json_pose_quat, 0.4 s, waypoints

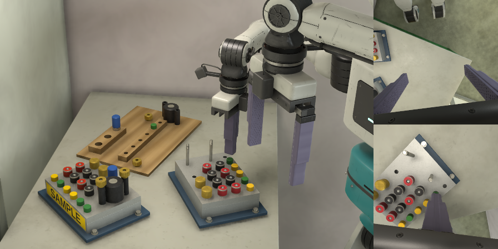R 292 -364 98, 0 0 -100, -83 -56 0, 0. L 437 57 344, 0 0 -100, 0 100 0, 128. Base. Camera 946 826 894, -36 -80 -47, -91 40 1
{"right": {"position": [0.292, -0.364, 0.098], "rotation": [0.002, 0.883, -0.469, 0.000], "gripper": 0.000}, "left": {"position": [0.437, 0.057, 0.344], "rotation": [0.001, 0.000, 1.000, 0.000], "gripper": 0.128}, "base": [0.000, 0.000, 0.000]}

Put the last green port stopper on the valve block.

{"right": {"position": [0.307, -0.404, 0.118], "rotation": [-0.001, 0.885, -0.465, 0.004]}, "left": {"position": [0.437, 0.057, 0.342]}}
